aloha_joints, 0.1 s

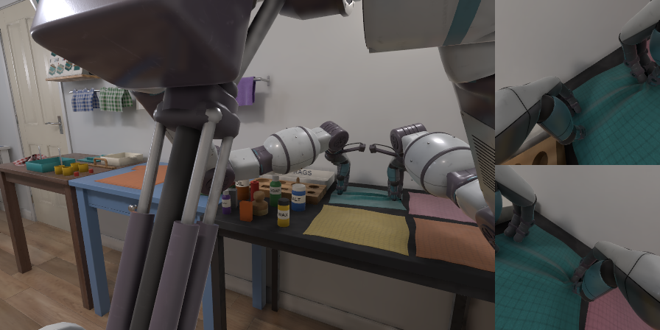R joints 54 23 -27 88 18 -73 25, 835 -201 800, 0 -1 -100, 100 0 0, 0, tips 22 50 152, 31 68 154, 6 64 153. L joints 63 12 -45 82 12 -76 43, 835 -15 801, 0 -1 -100, -100 0 0, 31, tips 21 -32 153, 30 -84 154, 6 -84 154. Torso joints 481. Base. Camera -241 -165 1120, 86 46 -21, 47 -88 -1
[1.105, 0.216, -0.792, 1.438, 0.206, -1.324, 0.758, 0.26, 0.021, -0.032, 0.153, 0.030, -0.084, 0.154, 0.006, -0.084, 0.154, 0.949, 0.404, -0.474, 1.536, 0.316, -1.279, 0.438, 0.00, 0.022, 0.050, 0.152, 0.031, 0.068, 0.154, 0.006, 0.064, 0.153, 0.481, 0.000, 0.000, 0.000]

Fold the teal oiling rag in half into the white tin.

[1.105, 0.215, -0.792, 1.436, 0.204, -1.320, 0.758, 0.29, 0.021, -0.030, 0.153, 0.030, -0.086, 0.154, 0.005, -0.087, 0.154, 0.950, 0.403, -0.475, 1.531, 0.316, -1.277, 0.436, 0.00, 0.025, 0.076, 0.141, 0.029, 0.050, 0.146, 0.006, 0.059, 0.150, 0.481, 0.000, 0.000, 0.000]
